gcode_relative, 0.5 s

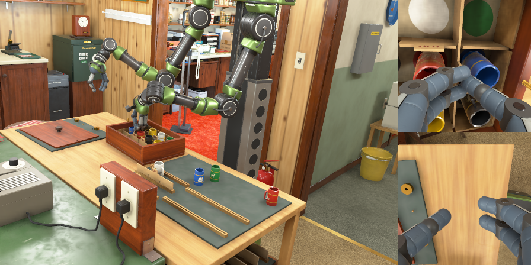R 555 -434 167, 0 0 -100, -96 -27 0, 30, tips 0 -24 146, 12 23 147, -12 23 147. L 531 -18 83, 3 -26 -97, 11 -96 26, 0, tips 0 5 145, 12 -3 146, -12 -4 146. Base. Camera 1301 1477 675, -57 -75 -34, -81 58 9

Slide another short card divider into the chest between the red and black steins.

T1 G91 G1 X0.4 Y-0.1 Z-0.3 A0.0 B0.0 C0.0 S29.8
T2 G91 G1 X8.7 Y35.6 Z48.2 A0.9 B1.3 C6.7 S3.6
T2 M100 (thumb) 0.0 9.5 0.6
T2 M100 (index) 0.0 -10.3 0.5
T2 M100 (middle) 0.0 -6.5 0.5
